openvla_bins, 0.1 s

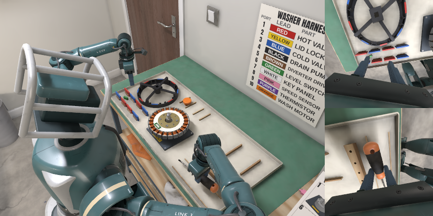R 144 254 923, 1 68 73, -79 45 -41, 29. L -154 -142 1253, 7 74 67, 16 65 -74, 52. Base. Camera 878, -7 -74 -67

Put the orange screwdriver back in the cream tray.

128 132 130 132 128 131 0 128 128 128 128 128 128 120 128 128 128
